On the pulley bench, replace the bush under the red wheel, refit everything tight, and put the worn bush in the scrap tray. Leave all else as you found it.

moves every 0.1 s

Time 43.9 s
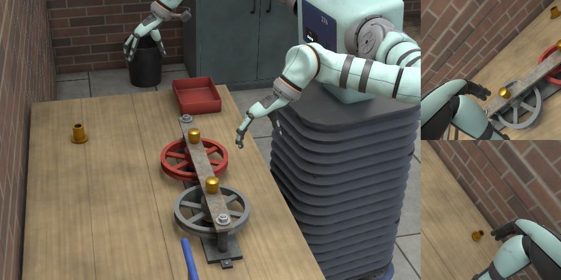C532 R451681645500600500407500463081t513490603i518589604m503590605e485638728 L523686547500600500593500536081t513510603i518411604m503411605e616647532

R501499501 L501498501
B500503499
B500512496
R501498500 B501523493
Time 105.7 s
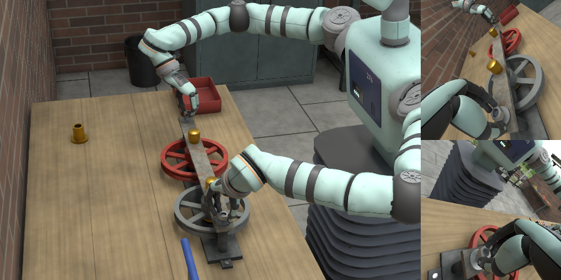C532 R480711619500600500577500436011t513528604i518554605m503550604e517664677 L503712511500600499556499417027t513480604i517441605m503441605e580663461

Ri499485495 L501499502500551500500
Rt502514495i500487495 L501499502500551500500
Rt502511496i500488496m500500499 L501498501500544500500
Rt502508497i500491497m500501500 L501498501499525500500
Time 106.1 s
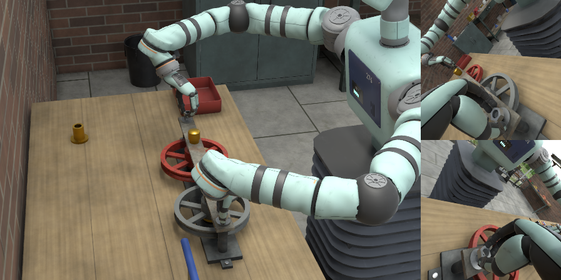C532 R479711620500600500577500436011t512528604i518554605m503550604e517664677 L502712511500600501486501401027t513480604i517441605m503441605e567668468

Rt502506499i499492498 L502499501499508500500
hold
Rm500501501
Rt502506498i500494498 Lt500498500i500502500m500504500
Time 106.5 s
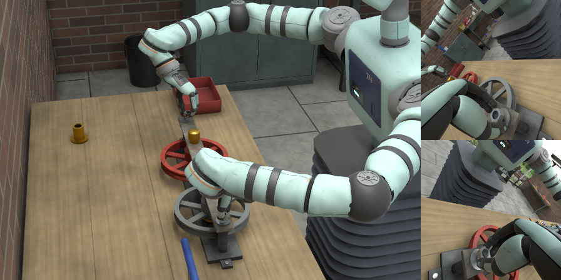C532 R480711620500600500577500436013t513527605i518553605m503551604e517664677 L503712511500600500479500402027t513480604i517441605m503441605e565668469

Rt501505499i500495499m500502501 Lt500496500i500504500m500505500
Rt501503499i500496499 L501498501500499500500
L501498500500498500500i500504500m500504500
Lt500497500i500503500
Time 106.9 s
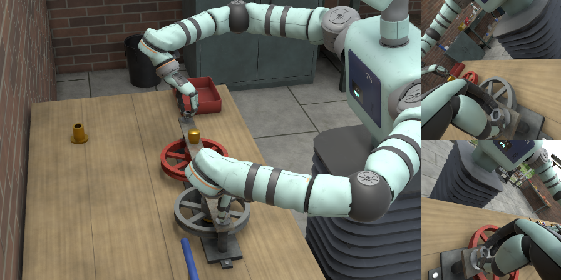C532 R480711620500600500577500436015t513526605i518554606m503552605e517664677 L503712511500600500481500402019t513477604i517445605m503446605e565668469

L501499500500498500500
L501499500500497500500t500497500i500499500
Rt501505499 L501499500499495500500t500491498i500506499m500503499
L501498501500491500500t502479493i499514495m500508497
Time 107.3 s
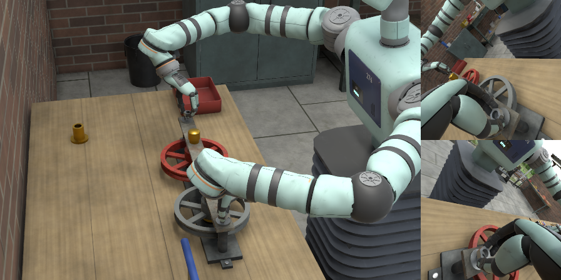C532 R480711620500600500577500436015t513526605i518554605m503552605e517664677 L503712511500600499485500401016t513475604i518446605m503447605e566668469

L501498501500483500500t503470485i499522490m500512494
L501498500500473500500
L501497500500462501500t502471486i499520491m501511495e525490485
Rt501504499 L500497500500454501500i499520491m502512495
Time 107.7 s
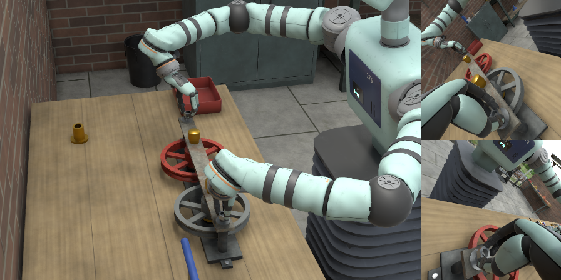C532 R480711619500600500577500436015t513526605i518554605m503552605e517664677 L503712511500600499525499403009t516471603i520450604m502449604e574666463

L499497499500451501500
L500498499500450501500t499474488i494514494m501512495
L499498499500450501500t498481492i497511495m500509496
L499499498500451500500t496489496i499507497m500507497
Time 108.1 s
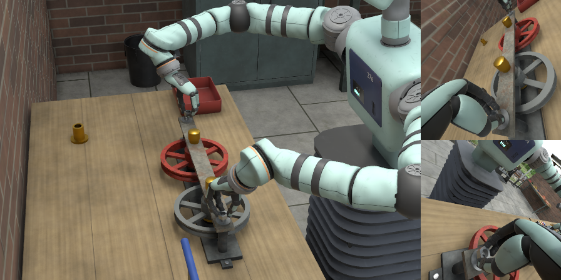C532 R480711620500600500576500436015t513526605i518554605m503552605e517664677 L503712512500600499584499446008t516470603i519451604m503448605e583658460

L500499497501451500500t495494498i499504499m501506498
L500499497500450501500t494497499i499502499m501504498
L500499497499450501500t494499500i499501500
L501499497499450500500t495499500m500503499
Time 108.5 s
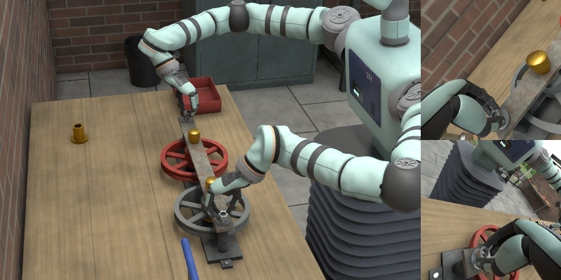C532 R480711620500600500577500436015t513526605i518554605m503552605e517664677 L503712512501600500600499508011t515473604i518449604m504448605e577657462

L502499497499450500500t495495498m500505498
L502498498499456500500t497490497i500506499m500506498
L502497498499475501500t497490497i500506498m500505498
L502497498499492500500t497489496
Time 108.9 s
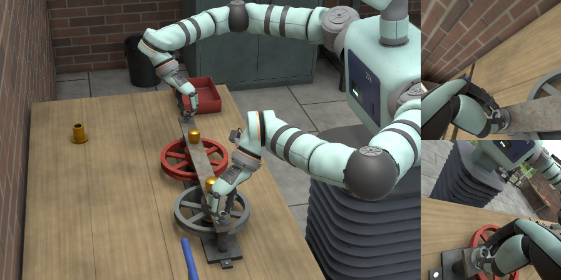C532 R479711620500600500577500436015t513526605i518554605m503552605e517664677 L502712512500600500572500569013t513475604i518449605m503449605e566655469

L503497498t498490497i499504498
Lt498491497i499503499
Lt500489497i499505499m501506498
Lt501485495i500508498m501507497
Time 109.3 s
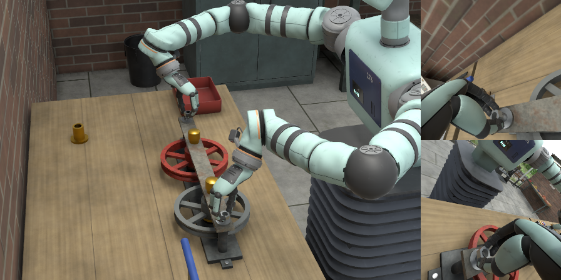C532 R480711620500600500577500436015t513526605i518554605m503552605e517664677 L503711511500600500571500570013t511474604i518449605m503448605e565655469

Lt501484495m501508497
Lt501487496i500506498m500507497
R501497500500501500500 L501497501t501489497i499504499m500506498
R501494500500502500500 L501494500t501490497i499503499m500505498
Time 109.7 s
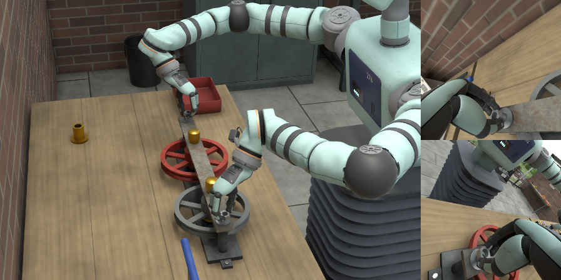C532 R480711620500600500576500435015t513526605i518554605m503552605e517664677 L503711511500600500571500570012t512474604i518450605m504448605e565654469

R501489500500507500500 L501490500t501492498i499502499
R502486500500512500500 L501487500t501493498
R495490498500515500500 L493489500500501500500t501494498i500502499
R485496495500517500500 L480495500500504501500t501493498i500503499
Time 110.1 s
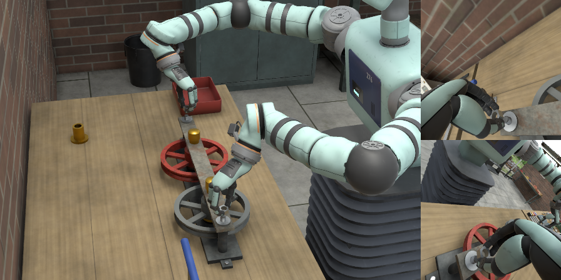C532 R479707619500600500565500424015t513526605i518554605m503552605e518662680 L501707511500600500572500570013t512474604i518449605m504448605e565653469

R471500488500525500500 L462500499499508501500t501490497i500505498m500506497
R458501483500537500500t500506498i499494498 L448501498498512501500t501485496i499507498m500507497
R452501482499545500500t500507498i499493498m500499500 L440501498498515501500t501482494i499509497m500508497
R453500482499548501500t500508498 L438501498498516501500t502480493i499510497m501509497
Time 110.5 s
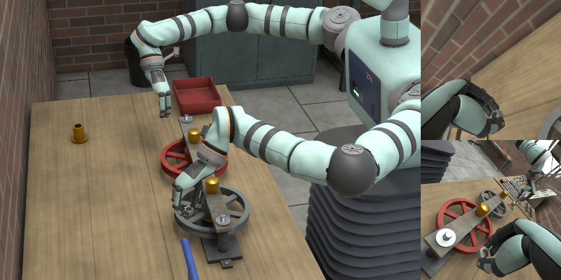C532 R462708613502600500519499402014t512526604i517553605m503552605e515663674 L480708510500600498582501557012t513473604i518450605m503449605e557659476

R455500483500549501500t501512497i500491497m500498499 L440506498498517502500t501483494i499509497
R456501483500549501500t502515495i500488496m500497498 L443515498498518502500t501486496i499507498m501507497
R459509484500550501500t502513496m500498499 L454530498498517502500t500490497i500504498m500506497
R462521485500550501500t503511497i499489497 L468544499498515502500t500493498i500502499m500505498e485526528
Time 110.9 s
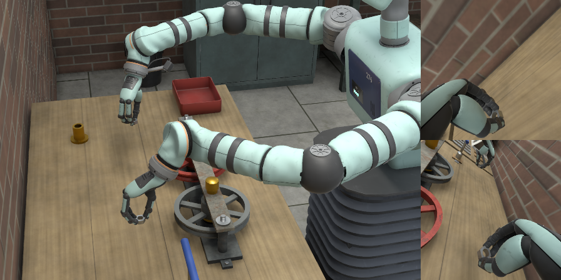C532 R442710606503600499448501415012t511528604i518553605m503550603e513661667 L456715510500600495594502535012t513474604i517449605m504449606e547667489

R471532488500548501500t503510497i499490497 L482546499498512502500t500496498i500501499m500504498e491524521
R481540491501546501500t503508498i499491497 L493539499498509502500t500497499i499500500m500503498
R490539495501538501500t502506499i499492498m500501501 L499529500499506502500i500501500m500504498
R496533498500528502500t502504499i500494498 L501519500t500491498i500504499m500505498
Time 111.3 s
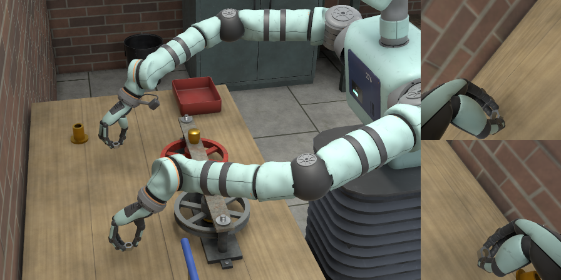C532 R432727602503600498406502465013t512527604i518553605m503550604e510662654 L450733509498600493598504521014t513475604i517448605m503449605e545676495

R500525500500516501500t502504499i500495499m500502501 L502514500t501482494i500510497m500508497
R502519500500506501500t501503499i500496499 L502512501t502476491i499513495m501510496
R502515500 L502507501t502479492i499511496
R502512500t501503499i499497499 Lt501482494i499510497
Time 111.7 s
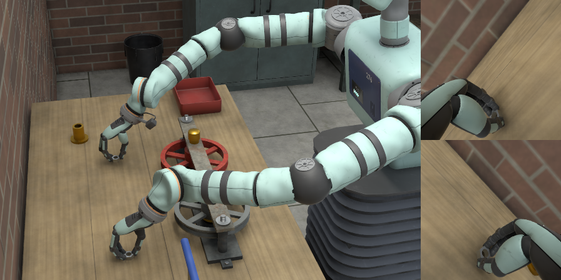C532 R431737602501600498402501479015t513526605i518554606m503552605e510667650 L450739510497600493598504521011t513473604i517450605m504448605e545679496

R502507500 Lt501485495i500508498m500508497
Rt501504499i500496499 Lt500489496i500506498m500507497
Rt501508498i500494498m500499499 Lt500492498i500504499m500506498
Rt502512496i500491497m500498499 Lt500495499i499502499
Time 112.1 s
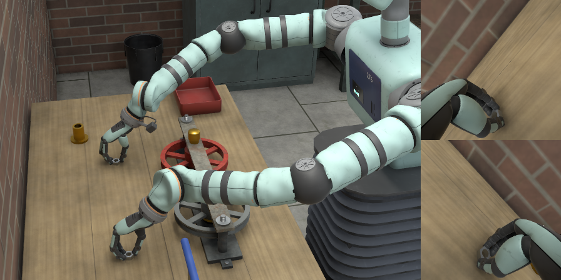C532 R431738602501600498402500479015t512526604i518553605m503552605e510668649 L450739510497600493598504521012t513473604i518449605m503448606e545679496

Rt502514496m500497499 Lt500497499i499502499m500505498
Rt501506499i500496499m500499500 Lt500498499i500501499m500502499
Rt500499500i500501500m500502501 L501500500500499500500t500499500i500501500m500500499
R502500501501499500500t500497500i500502500m500503501 Lt500501500i501500500m500499500
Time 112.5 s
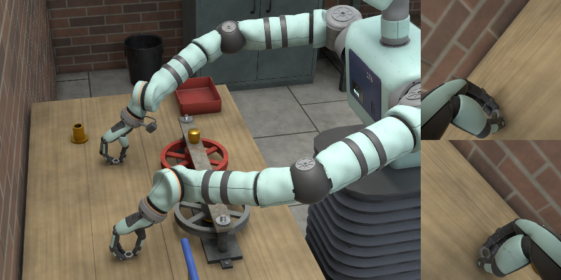C532 R431738602501600498402500479013t512527604i518554605m503550604e510668649 L450739510497600493598504521013t513474604i518448605m503447606e544679496

Rt500497500i500502500m500504501 Lt500501500i500499500m500498500
Rt500496500i500503500m500504500 L502500500t500502500i500498500m500498500
Rt500495500i499505500m500505500 Lt500505500i500496500m500496500
R502494501t501488500i499511500m500511500e499496497 L502494500t500513501i500488500m500489500
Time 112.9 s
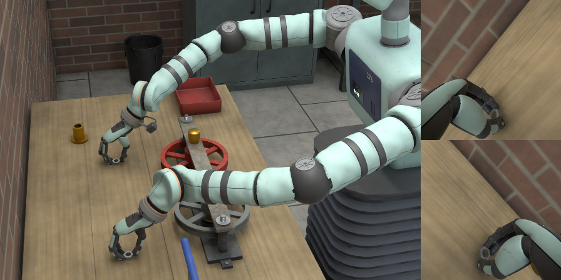C532 R431738602501600498402500478019t512524604i518555605m503555605e510668649 L450739510497600493598504521016t513474603i518446605m503445606e544679496

R502487501500501500500t501482500i499517500m500513500 L502487500t500521501i500485500m500486500
R502478500t501487500i500512500 L501478501500501500500t500515500i500488500m500489499
R503472500t500494500i500505500m500506500 L502472501t500506500m500495499
R504460500500504500500t500500501i500499500 L504461501500514499500
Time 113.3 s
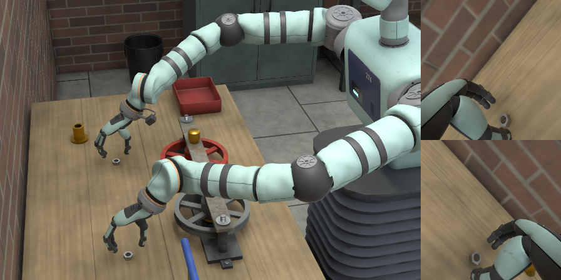C532 R431731602501600498402500479047t513509604i517570605m503567605e510662651 L450731509497600493598504521047t513491604i518432605m503432605e545675494

R507449500500509500500t500501500 L506450503500533497500
R519444497501514500500t500501500e503459504 L513447507500546496500
R532446494501517499500t500501500e507455505 L520451512501552497500
R546460493501518499500e509457504 L529461518501555497500
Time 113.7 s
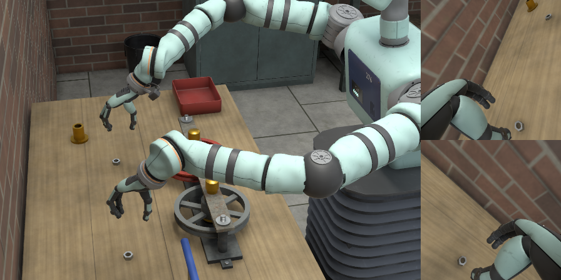C532 R439709600500600499400500498046t513510604i517568605m503568605e512645655 L455710512498600494592499460046t513490604i518432605m503432605e548668487

R558479491501519499500 L536475523501556497500
R564493490501520499500 L540487526501555497500
R566497489501520499500 L541494527502555497500
R563500490501518499500 L543498528502556497500
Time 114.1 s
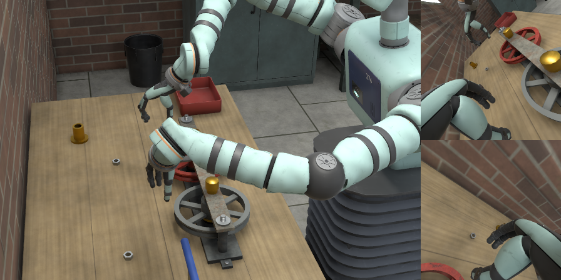C532 R465703596500600499404500527045t513511605i517568605m503568605e516630653 L471704523498600496532497405046t513490604i518432605m503432605e548669487

R558502491501515499500 L545499529501556497500e490500517
R545504493501511499500 L545501529501553497500e491499516
R530506496501507499500 L544502529501548498500
R516506499 L535505524501537498500
